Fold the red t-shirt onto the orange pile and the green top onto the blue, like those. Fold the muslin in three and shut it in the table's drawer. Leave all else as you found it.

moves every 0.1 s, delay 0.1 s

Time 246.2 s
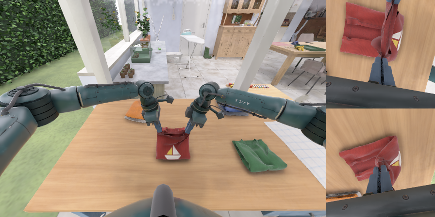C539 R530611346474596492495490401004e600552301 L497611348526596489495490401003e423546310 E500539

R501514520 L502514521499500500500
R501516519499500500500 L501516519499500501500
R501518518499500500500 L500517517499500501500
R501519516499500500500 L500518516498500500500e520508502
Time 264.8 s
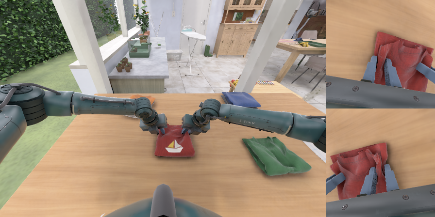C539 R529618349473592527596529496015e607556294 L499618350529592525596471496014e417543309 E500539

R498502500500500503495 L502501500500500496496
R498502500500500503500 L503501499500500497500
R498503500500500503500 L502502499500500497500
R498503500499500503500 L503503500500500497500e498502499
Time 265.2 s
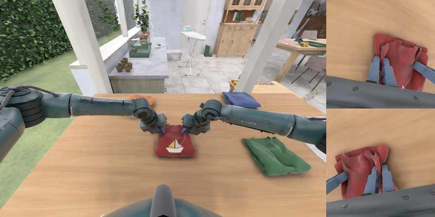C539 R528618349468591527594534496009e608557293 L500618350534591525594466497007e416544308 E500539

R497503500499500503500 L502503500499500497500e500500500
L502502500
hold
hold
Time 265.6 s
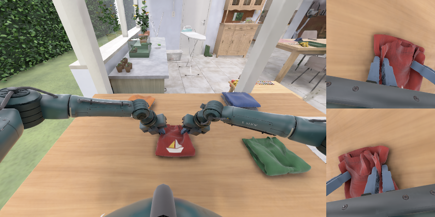C539 R528618349465590527593537496009e608558293 L500618350537590524593463497007e415544308 E500539

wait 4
R500499500500500501500 L500498500500500499500
R500495499501500502500 L500494500501500497500
R500493499501500503500 L500492500501500497500
R500492500501500503500 L499490500501500497495
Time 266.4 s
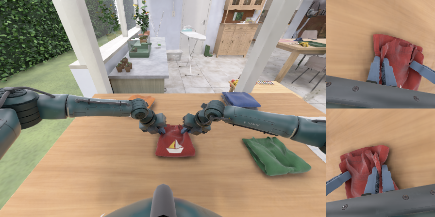C539 R528616348463588528592540497008e610557292 L500616350540588525592460496007e414544307 E500539

R501491500501500503500 L499490500501500497500
R500490500501500503500 L499490500500500497500
R500488499501501503500 L500488499500499497500
R500486498501501503500 L500486498501499497500
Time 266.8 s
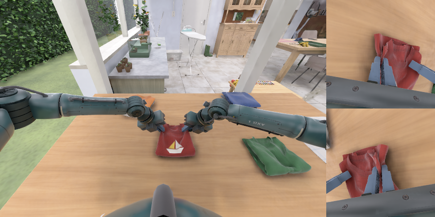C539 R528612348459586529590544497008e612556290 L500612350544586526590456497005e411543306 E500539

R501485498501500503500e505491497 L499486497
R500484498e506490497 L499485498501500498500
R501485498500500502500 L500485498501500497500
R500486498501501503500 L500486497500500497500
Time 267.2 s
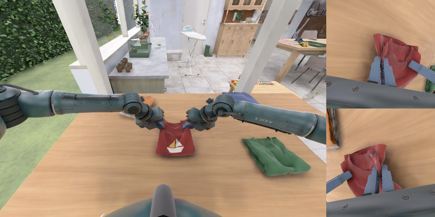C539 R528605347456584530588547497008e614553289 L500605349546584528588453496005e408540304 E500539

R500485497 L499485498500500498500
R500485498501500502500 L500485498501500498500
R500485498501500503500 L500485498501499497500
R500485498 L499485498
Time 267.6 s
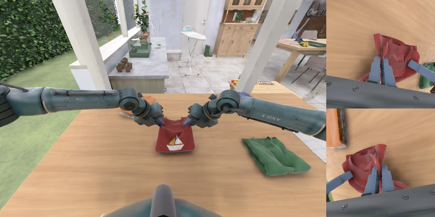C539 R528599346453582532586551497008e616551287 L500599348549582529586450497005e405538303 E500539

R501483498501501502500 L500483497501500498500e496489497
R500482498 L500482498501500498500e496490497
R500481498501501501500 L500481498501499499500
R499480498 L500481498501499499500
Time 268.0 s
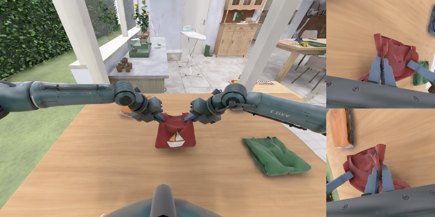C539 R528591346452581534585552497008e617549286 L499591347551581530585448497005e403534302 E500539

R500481498501501501500 L500481498501499499500
R500483498 L500483498501499499500
R500489499501500500500 L500489499
hold
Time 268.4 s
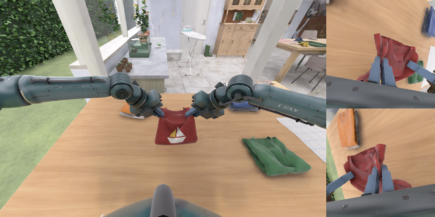C539 R528584345452580535585553497008e618546286 L499584346551580532585447497005e402532301 E500539

L500500500
hold
hold
hold
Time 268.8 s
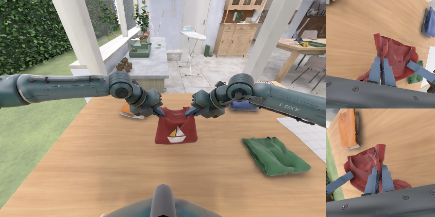C539 R528584345452580536585553497008e618546286 L499584346551580532585447497005e402532301 E500539

hold
hold
hold
hold
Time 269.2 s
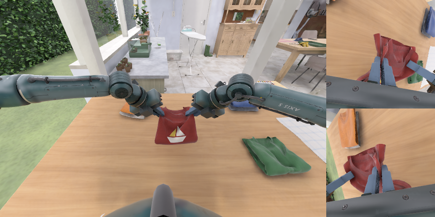C539 R528584345452580536585553497008e618546286 L499584346551580532585447497005e402532301 E500539

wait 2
B500502500
B500508500
B500514500
B500520500
B500525500
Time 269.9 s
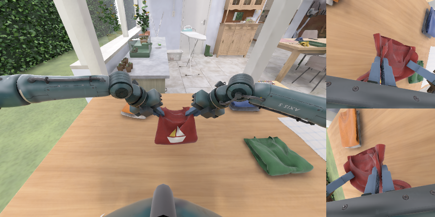C539 R528584345451580536585553497008e617546286 L499584346551580532585447497005e401532301 E500539

B500530500
B500533500
B500535500
B500535500
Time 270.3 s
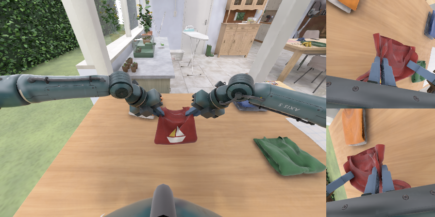C539 R528584345452580536585553497008e616546286 L499584346551580532585447497005e400532301 E500539

B500534501
B500532501
B500529500
B500525500
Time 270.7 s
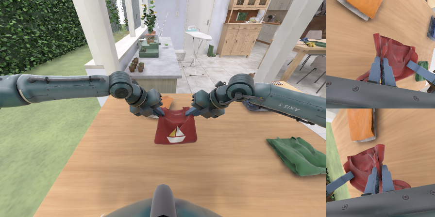C539 R528584345452580536585553497008e617546286 L499584346551580532585447497005e401532301 E500539

B500520500
B500515500
B500509500
hold
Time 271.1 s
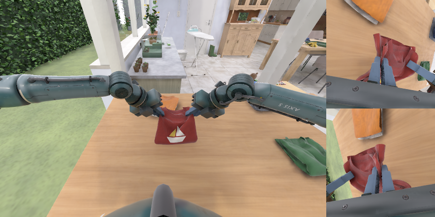C539 R528584345452580536585553497008e618546286 L499584346551580532585447497005e402532301 E500539

hold
hold
hold
hold
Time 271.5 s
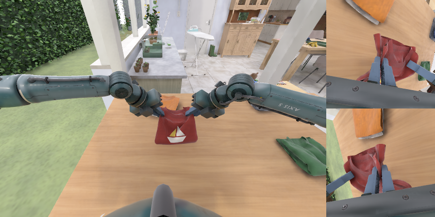C539 R528584345452580536585553497008e618546286 L499584346551580532585447497005e402532301 E500539

hold
B500500497
B502500484
B504500468
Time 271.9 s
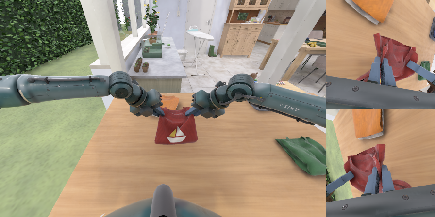C539 R528584345452580536585553497008e618546286 L499584346551580532585447497005e402532301 E500539

B506500459
B505500462
B503500475
hold
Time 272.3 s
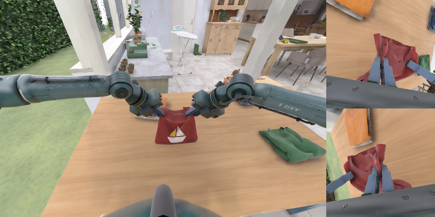C539 R528584345451580536585553497008e618546286 L499584346551580532585447497005e402532300 E500539

hold
hold
hold
hold
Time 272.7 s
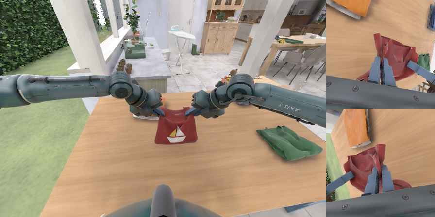C539 R528584345451580536585553497008e618546286 L499584346551580532585447497005e402532301 E500539

R493499507 L493499508
R486498514500501500500 L486498515
R482498518501501500500 L483499518501501500500
R483498518501501500500 L483499518
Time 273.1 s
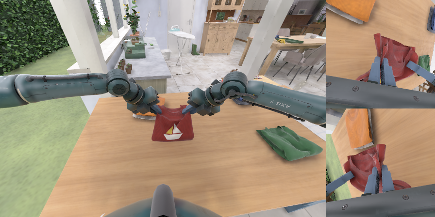C539 R523584350452580536585553497008e613547291 L495584351551580532585447496005e400533299 E500539

R484498517501501500500 L484497518
R484498517501502500500 L484497518501500500500
R483498517 L484498518
R483497517 L484499518501500499500
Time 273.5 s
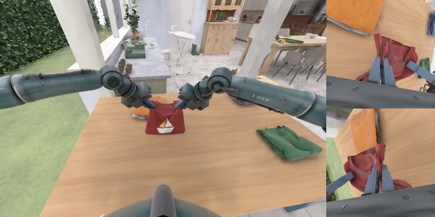C539 R516583357453579538585553495008e605547297 L488583359551580533585447496005e398534298 E500539

R484498517501501500500 L483498518
R484498517 L483498518501500500500
R484498516501501500500 L484498518e500499500
R484497516501502501500 L484498518501501500500
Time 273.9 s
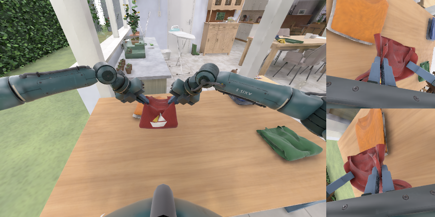C539 R509582365453579539585553495008e597546303 L480582366551579533585447495005e397535297 E500539

R483498517 L484498518
R484498517501501500500 L484499518501500500500
R488499517501501500500 L489499518
R493500517502502500500 L493500518502500500500
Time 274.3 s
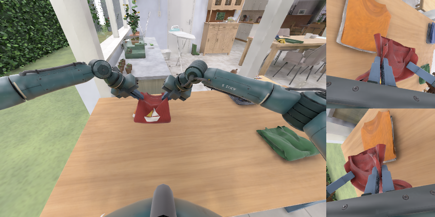C539 R503581372454579541585553494008e589546307 L474582374552579534585447494005e398537298 E500539

R495501518 L495501518502499500500
R495501518502501500500 L495501518502499500500
R494501517502501500500 L495501518502499500500
R494501517502502500500 L494501518502499499500
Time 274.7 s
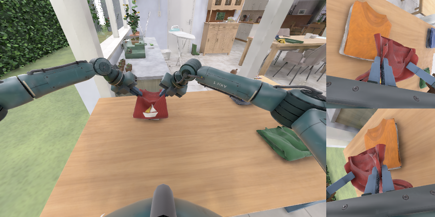C539 R500582380455577544584553494008e583546309 L471582382551578536585447494005e401539300 E500539

R495501517502502500500 L495500518502500499500
R495500517 L495500518502500500500
R495500517502501500500 L495501518502499500500
R495501518502502500500 L494501518502499500500e510500506
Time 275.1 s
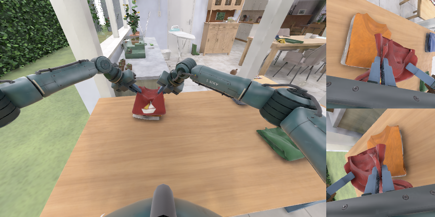C539 R498582387455576547584553493008e577546311 L469582390551577539584447493005e405540303 E500539

R494501518502502500500 L494501518502499500500
R494501516 L495501516
R497501509501501500500 L497501510501500500500
hold
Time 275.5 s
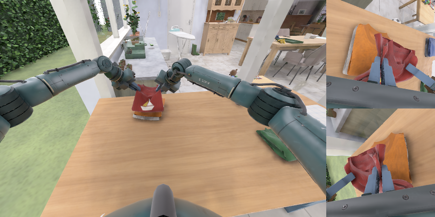C539 R496584394457576549584553492008e571547312 L467584396551576541585447492005e410542305 E500539

R500499500
hold
L500500500
hold
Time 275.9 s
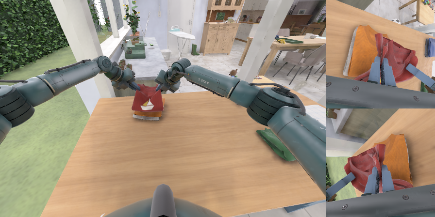C539 R496583394457575550584553492008e571547312 L467584397551576541585447492005e409542305 E500539

hold
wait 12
R500505501 L500505501
R500511501 L500511501
R499514501 L499514501501499499500
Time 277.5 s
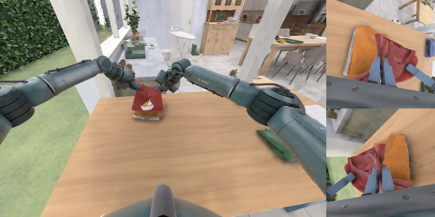C539 R496585394457575550584553492008e570548312 L467585397551576541585447492005e410543305 E500539

R499513501501501499500 L499513501
R499513501 L499512501501500500500
R499513501501501500500 L500512502501500500500
R500512505502501500500 L500512505502499500500
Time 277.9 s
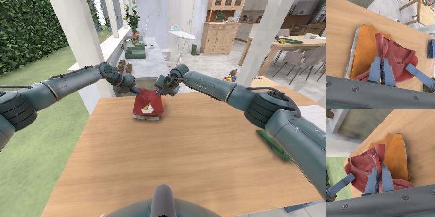C539 R495591395458575551585553492008e570550312 L467591397551575542584447492005e410546305 E500539

R501511508502501499500 L500512508502499500500
R501511509502501499500 L501510509503498501500
R501511509503502499500 L501510509503498501500
R501510509503502499500 L501511509503499500500
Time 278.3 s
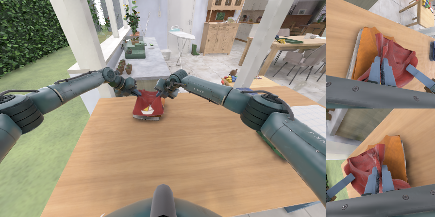C539 R495596398459574554585552493008e567552312 L467596400549574546585448492005e412549306 E500539

R501510509502502499500 L501511509503499500500
R500510509502502499500 L501510509503498501500
R501510508503502499500 L501509509503498501500
R501509508503501499500 L501509508503498500500
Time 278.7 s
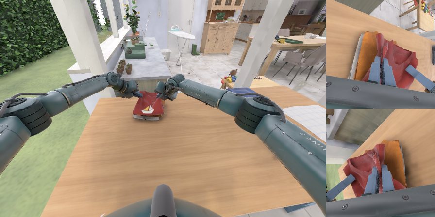C539 R496600402462572558586551492008e563554312 L467600404548572550586449492005e416552307 E500539

R501509508503501499500 L501509508503498500500
R500509508503502499500 L501509508503499501500
R500509507502502499500 L501509508503499501500
R500507507502501500500 L501508507502499500500
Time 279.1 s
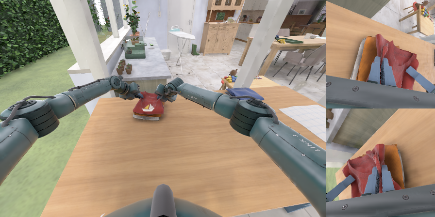C539 R496604405465570561586550492008e559556312 L468604408546571554586450492005e419554308 E500539

R501506506502501500500 L500506506
R500505505 L501505505501499500500
R500506505501501500500 L501506505502499500500
R500506505502501500500 L501507505502499500500
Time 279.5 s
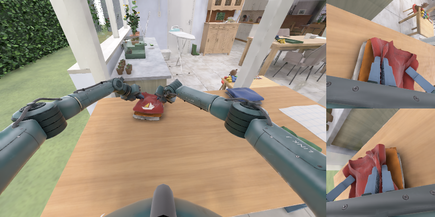C539 R496606408465569563586550492008e556558311 L468607410545569556586450492005e423556309 E500539

R500506505 L501506505
L500504504501499500500
R500503502500501500500
hold
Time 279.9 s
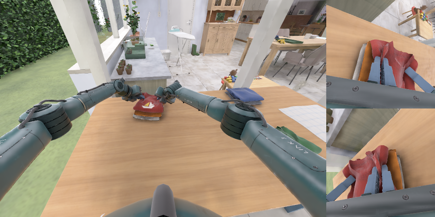C539 R496608409466568565586550493008e555558311 L468608412545568558586450492005e424557309 E500539

hold
hold
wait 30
R502500501500500500508 L498501501500500501511
R503498501500500499516 L497499501500500501519
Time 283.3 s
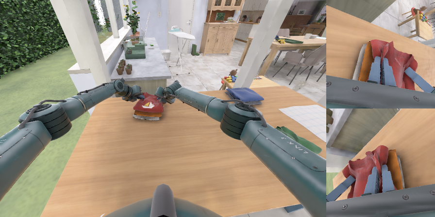C539 R496608409466568565586551493014e555558311 L468608412545568558586450492009e424557309 E500539

R505496501 L495497501500500501500
R507497500499500498509 L494495501500500502514
R508496499498499497500 L492496501499500503500
R510496498498499496506 L489496500499501504506
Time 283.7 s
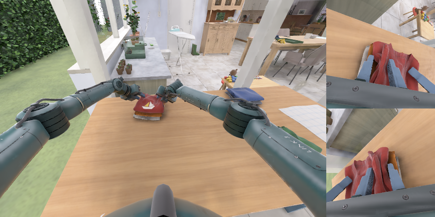C539 R499606409468570564588548492032e557557312 L465606412543570558588452492031e423556309 E500539

R514495497498499495500 L486496499498501505500e496492501
R518495496498499495504 L482495499498501505504e494490500
R521491493497499496500 L479491497498501505500
R523486489497499496500 L475487493498501505500
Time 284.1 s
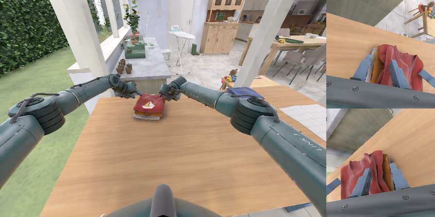C539 R506603407472574561591542492042e564553312 L458603411539574555591459492042e420551309 E500539

R522483481496499495500 L475482486497502505500
R520481475495498495500 L475480479496502506500
R519479472494498495500 L476479476496502507500
R520479472494498495500 L477480475495502506500
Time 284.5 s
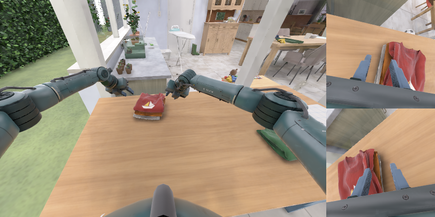C539 R516594397476580555594534492042e578547311 L447594403533580550594467492042e408544304 E500539

R522485471494498496500 L480486472494502504500e474483486
R525492469493497497500 L483492469494501503500
R527495469493497498500 L485495468494500503500
R527495469494497498500 L485495468495500503500
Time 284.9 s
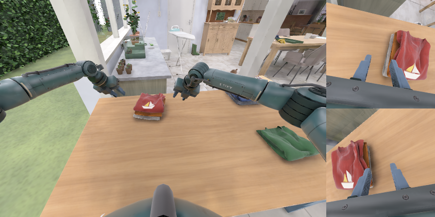C539 R526590384478585547596529492042e592543306 L439590390529586543595471493042e397538297 E500539

R527495469494497498500 L485494467495501503500
R527494469494497498500 L484494467494501503500
R527494469494497498500 L485494468494501502500
R527495469493498498500 L485495467494500502500e483492481
